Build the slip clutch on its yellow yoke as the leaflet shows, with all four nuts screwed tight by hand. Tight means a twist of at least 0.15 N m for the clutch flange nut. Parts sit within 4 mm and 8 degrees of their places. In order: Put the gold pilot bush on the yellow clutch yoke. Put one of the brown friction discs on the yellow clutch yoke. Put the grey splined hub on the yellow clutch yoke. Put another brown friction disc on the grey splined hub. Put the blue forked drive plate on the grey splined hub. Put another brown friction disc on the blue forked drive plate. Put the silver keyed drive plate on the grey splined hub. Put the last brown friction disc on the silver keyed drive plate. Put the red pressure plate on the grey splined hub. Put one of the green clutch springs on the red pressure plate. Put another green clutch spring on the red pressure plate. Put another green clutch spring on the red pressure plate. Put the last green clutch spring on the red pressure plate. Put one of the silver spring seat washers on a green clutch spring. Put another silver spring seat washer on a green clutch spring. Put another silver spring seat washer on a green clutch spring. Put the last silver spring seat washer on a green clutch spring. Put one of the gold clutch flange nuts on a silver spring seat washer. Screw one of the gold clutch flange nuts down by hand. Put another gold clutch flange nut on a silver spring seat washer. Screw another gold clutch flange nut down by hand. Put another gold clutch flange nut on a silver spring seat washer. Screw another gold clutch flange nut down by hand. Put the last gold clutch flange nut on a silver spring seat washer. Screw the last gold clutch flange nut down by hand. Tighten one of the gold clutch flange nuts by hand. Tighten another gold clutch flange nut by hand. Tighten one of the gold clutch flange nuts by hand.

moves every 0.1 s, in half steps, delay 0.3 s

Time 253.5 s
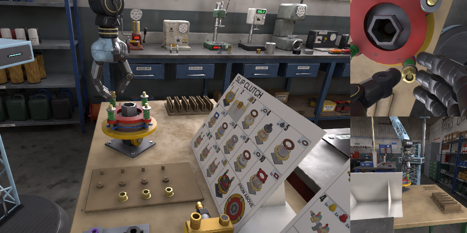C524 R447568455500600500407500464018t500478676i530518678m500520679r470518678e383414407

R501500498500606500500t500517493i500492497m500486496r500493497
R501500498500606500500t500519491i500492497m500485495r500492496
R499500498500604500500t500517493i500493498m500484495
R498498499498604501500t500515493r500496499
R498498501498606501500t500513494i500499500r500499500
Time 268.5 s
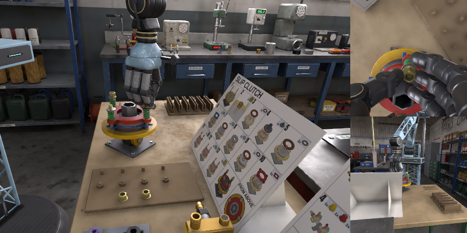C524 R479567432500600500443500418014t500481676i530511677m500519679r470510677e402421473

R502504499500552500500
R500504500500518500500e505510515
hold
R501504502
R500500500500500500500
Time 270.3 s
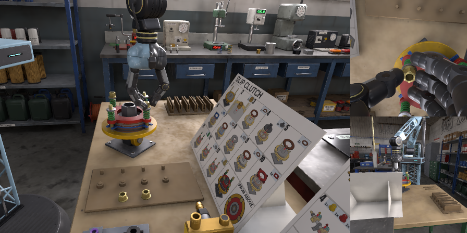C524 R479566432500600500402500478015t500481676i530511677m500519679r470510677e404426484

R497498497500404500500t500498500i500503500m500502500r500503500
R498498499502400499500t500494499i500508500m500506499r500508500
R498498499502398499500t500491499i500512501m500508499r500513501
R499498498502398499500t500493499m500505499r500512501
R499500498502398499500t500497500i500507501m500501500
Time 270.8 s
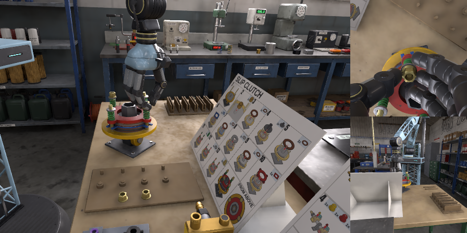C524 R479567432499600500428499431020t500478677i530513677m500522679r470512677e403422477

R499500498502398499500m500498500
R499498498502398499500t500501500
R500498500502398499500
R502500499502398499500
R501500498502396499500
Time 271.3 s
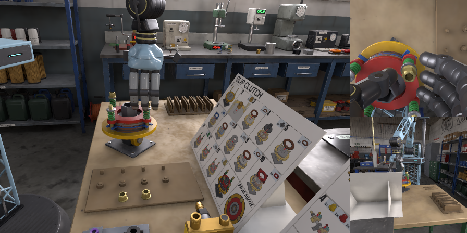C524 R478567432499600500512500401032t500471676i530524678m500527678r470525678e401418464

R499500498502394499500
R499498498502394499500
R499500498502394499500
R502500499502394499500
R502500499502394499500
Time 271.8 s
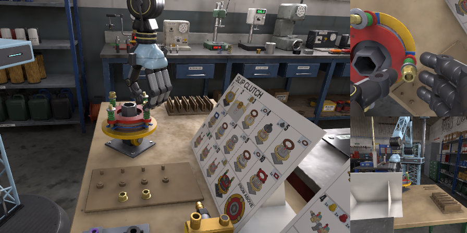C524 R479567431499600500587501451031t500472676i530525678m500526678r470525678e399416451

R502500499502394499500
R500500500500394500500
R500500500500394500500
R501500502502394499500
R502500499502394499500
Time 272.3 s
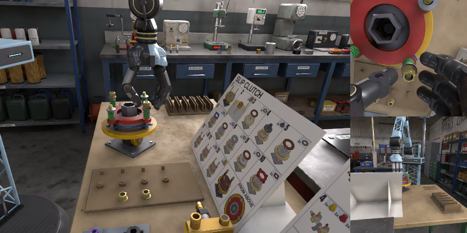C524 R479567431499600500590501544031t500472676i530525678m500526678r470525678e398416438

R501500498502394499500e495508456
R500498500502396499500
R499500502500396500500
R500500500500398500500
R500500500502398499500
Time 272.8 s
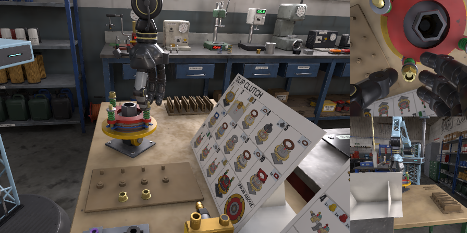C524 R479567431499600500515500599031t500472676i530525678m500526678r470525678e396418426

R500500500502398499500
R498500501500398500500
R498500501500400500500
R500500500500400500500
R500500500502400499500
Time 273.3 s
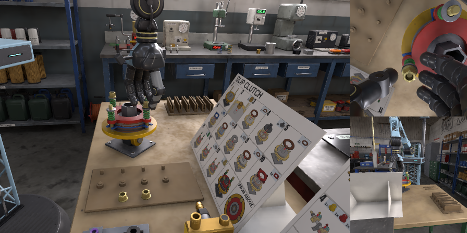C524 R479567432500600500430500571031t500472676i530525678m500526678r470525678e395421413

R500500500502404499500
R498500501500434500500
R498500501500472500500
hold
hold
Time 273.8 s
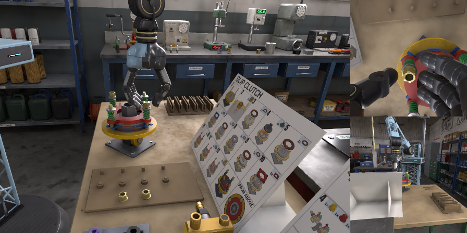C524 R479567432500600500401500489031t500472676i530525678m500526678r470525678e393426401

R501500498500494500500i500499500m500499500r500499500
R502500499500490500500t500504500i500496500m500495500r500495500e498512480
R502500499500498500500t500508500i500492500m500492500r500492500e499516477
R502500499502514499500t500511500i500490500m500490500r500495500e500510487
R502498499500548500500t500506500i500495500m500495500r500494500
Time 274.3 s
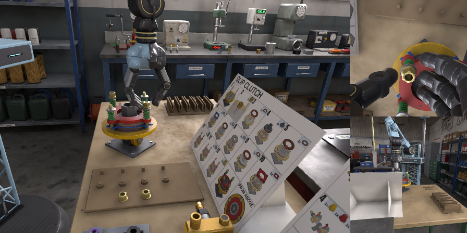C524 R479567432500600500403500475030t500472676i530525678m500526678r470525678e393427399

R502500501500580500500t500505500i500495500m500500499r500495500
R504500501500596500500t500503498i500498499m500496498r500498499
R502500499500600500500t500511496i500494498m500490497r500495498
R501500498500602500500t500517492i500492496m500484495r500493496
R499500498500602500500i500492497r500493497
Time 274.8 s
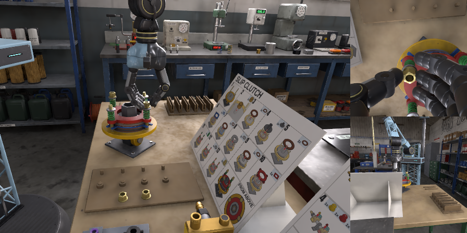C524 R479567432500600500400500504017t500480676i530516678m500521679r470517678e393427400

R499498498498602501500m500483495r500494498
R499498498498602501500t500513494
R500500500500602500500t500512495r500499500
R498500501500600500500
R498500501498600501500t500511496i500501501
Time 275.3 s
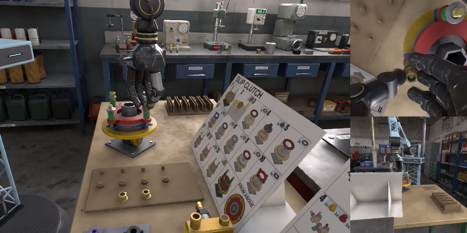C524 R479567431500600500442500581014t500484674i530507675m500522679r470509675e395422412

R498500501498602501500t500510496r500501501
R498500501498604501500
R500502500500606500500t500509497i500501501m500485495r500502501
R500502500498606501500
R500500500498606501500t500508497i500501500
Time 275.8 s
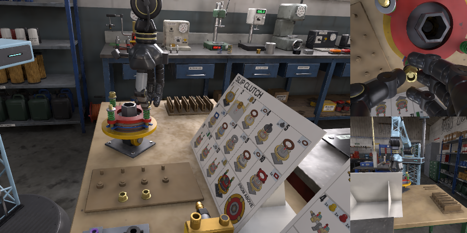C524 R479567431500600500529500596014t500484675i530507675m500521679r470508675e396418424

R500502500498606501500t500508497i500501500m500486495r500502500
R498502501500608500500t500507497i500502500
R498502501500608500500m500487496
R498502501501606502500t500508497i500501500
R500502500499606502500t500509497m500487495
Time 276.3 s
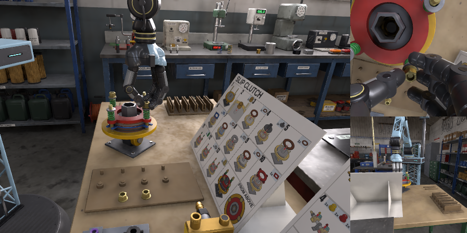C524 R478567431500600500595500531014t500483675i530508676m500521679r470510676e397415437

R501502502499606502500t500510496i500499500m500486495r500499500
R501502502498606501500
R501504502498606501500
R500502500498606501500
R501502502501604502500
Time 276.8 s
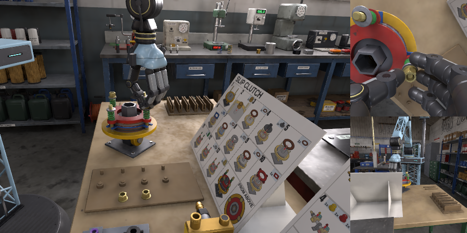C524 R478567432500600500580500440014t500483675i530509676m500520679r470511676e399416450

R500502500501602502500
R500504500498602501500
R500504500498602501500
R500504500498602501500
R502504499501600502500
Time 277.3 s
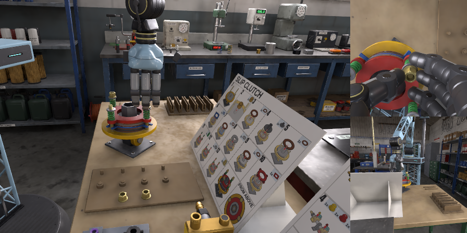C524 R479567432500600501498501400014t500483675i530509676m500520679r470510675e401418462

R500504500501600502500
R500504500501602502500
R500504500499596502500
R500504500498560501500
R498504501500522500500
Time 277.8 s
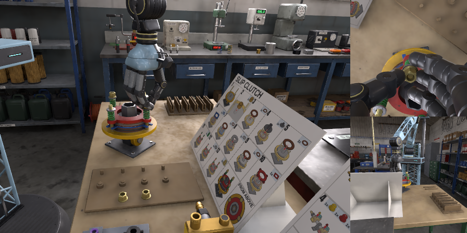C524 R479567432500600501419500441014t500483675i530509676m500521679r470510675e403422474

hold
hold
R500500500500500500500
hold
hold
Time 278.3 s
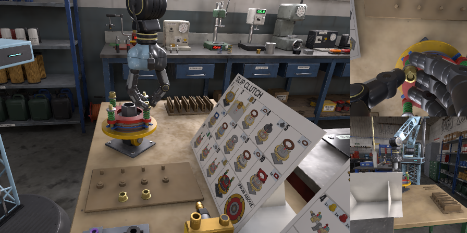C524 R480567432500600500401500484014t500483675i530509676m500521679r470510675e404425481

Rt500508497m500485494
Rt500507498m500487496
R498502501500494500500t500503499m500494498
R499504502500486500500t500499500m500500501
R497504503500482500500i500501500m500501500r500501500
R496502501500478500500t500499500i500502500m500501500r500502500
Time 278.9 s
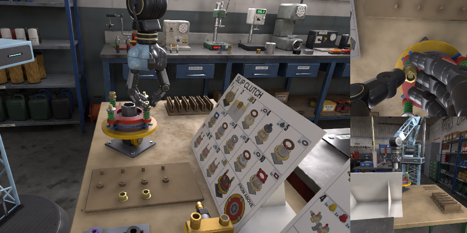C524 R480567432500600500401500484014t500483675i530509676m500521679r470510675e404425481

R496500499500454500500m500501499
R497498497500422500500t500498499i500503500m500503499r500503500
R497498497500402500500t500494500i500508501m500505500r500508501
R497500497502398499500t500491500i500513502m500505500r500511502
R498498499502398499500t500490500i500512502m500502500r500511502
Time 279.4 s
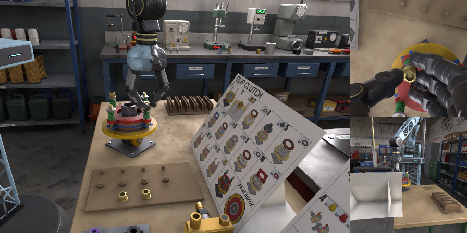C524 R479568432500600500407500463018t500481675i530510676m500522679r470511675e404423478

R499498498501398498500t500495500i500509501m500500499
R500498500501398498500t500499500r500504501
R500498500502398499500
R499500498500396500500
R499500498500394500500r500501500
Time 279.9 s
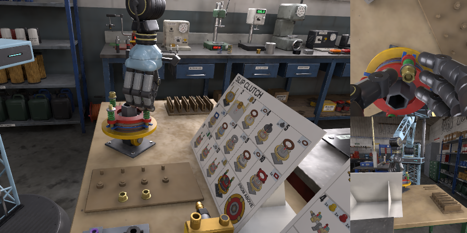C524 R479568432500600500472500404032t500471675i530523678m500526679r470523677e401419465

R499498498502394499500
R501498498502394499500
R501500498502394499500
R500500500502394499500
R499500498502394499500
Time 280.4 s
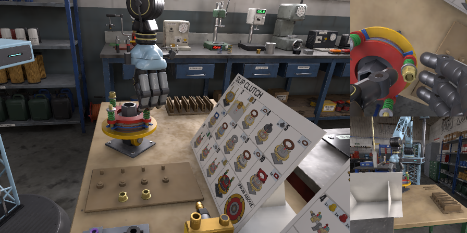C524 R479568432500600500562500421030t500472675i530525678m500526678r470525678e400416453

R501500498500394500500
R501500498500394500500
R502500501502394499500
R500500500502394499500
R500498500502394499500
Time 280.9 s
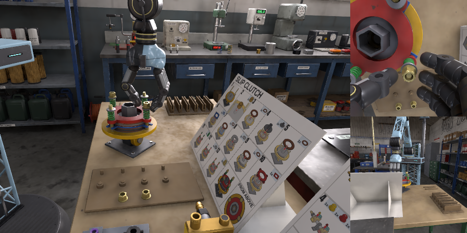C524 R479568431500600500600500506030t500472675i530525678m500526678r470525678e398416440

R500498500502394499500
R502498499500396500500
R502500499500398500500
R501502502502398499500
R500502500502398499500
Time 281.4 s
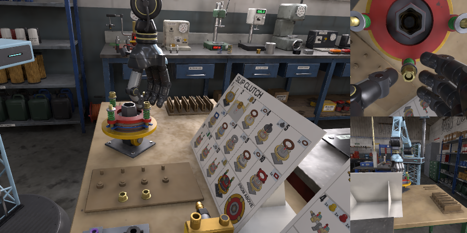C524 R479567432500600500552500585030t500472675i530525678m500526678r470525678e396417427

R499500498500398500500
R499498502500400500500
R499500502502400499500
R498500501502398499500
R499500498502398499500
